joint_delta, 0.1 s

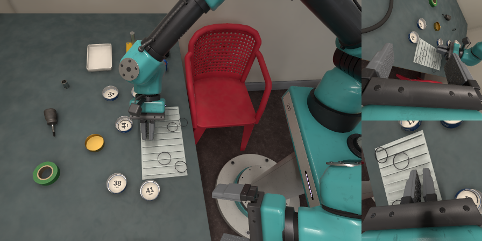R joints -12 56 84 37 44 75, 658 17 54, -4 71 -71, 100 2 -5, 9. L joints -6 13 147 9 -37 -163, 486 249 201, 84 -18 -51, 20 -77 60, 94. Camera 601 294 631, -6 -50 -87, -100 -3 8

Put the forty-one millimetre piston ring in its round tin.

R493501501479519465501
